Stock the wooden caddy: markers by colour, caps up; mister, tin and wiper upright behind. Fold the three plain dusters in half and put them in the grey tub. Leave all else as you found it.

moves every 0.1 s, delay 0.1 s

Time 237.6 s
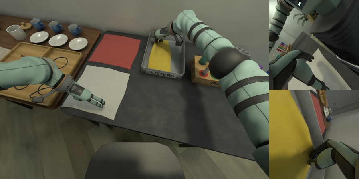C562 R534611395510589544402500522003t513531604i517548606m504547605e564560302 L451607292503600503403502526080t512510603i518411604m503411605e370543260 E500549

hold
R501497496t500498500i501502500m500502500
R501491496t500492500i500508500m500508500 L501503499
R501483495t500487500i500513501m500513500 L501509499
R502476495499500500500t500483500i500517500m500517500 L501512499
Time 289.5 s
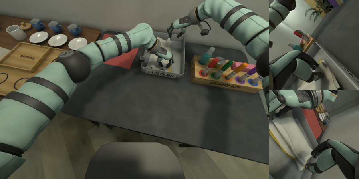C562 R550594382508595531403500523025t513520605i518558605m504558605e589551295 L536610345519598508404517522016t513475605i518447605m504447605e452562300 E500549

hold
hold
L498499499
L497500499
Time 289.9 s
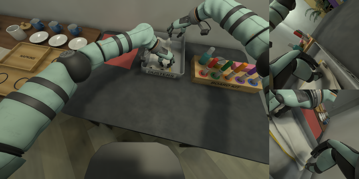C562 R550594382508595531403500523025t513520605i518558605m504558605e589551295 L537610344519598508404517522016t513475605i518447605m504447605e453562300 E500549

L499500498
L501499498
L502498497
L503498497
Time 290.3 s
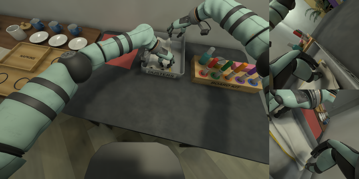C562 R550594382508595531403500523025t513520605i518558605m504558605e589551295 L537611344520598508404517522016t513475605i518447605m504447605e453562300 E500549

L503498497
L503498497
L503498497
L502498498
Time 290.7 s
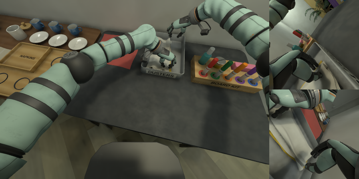C562 R550594382508595531403500523025t513520605i518558605m504558605e589551295 L539611344519598508404517522016t513475605i518447605m504447605e455562299 E500549

hold
L499498498
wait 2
L499498498
L500499498
